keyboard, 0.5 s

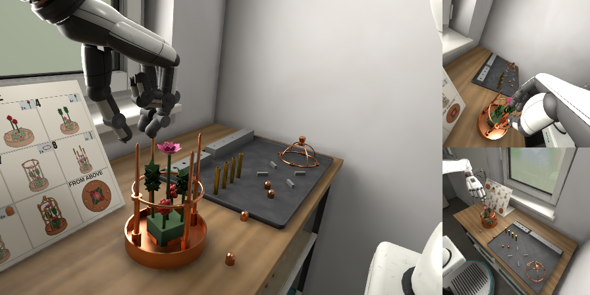R -117 162 471, 9 99 12, 72 -15 68, 18, tips 21 47 176, 34 87 178, 9 86 178, -14 57 88, -31 57 79. Base. Camera 412, 4 36 93, 99 -11 0

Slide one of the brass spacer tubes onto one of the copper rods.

> r1 z2 thumb 0 -3 1 index 0 4 1 middle 0 -3 -1 ring 0 -1 2 little 0 0 1
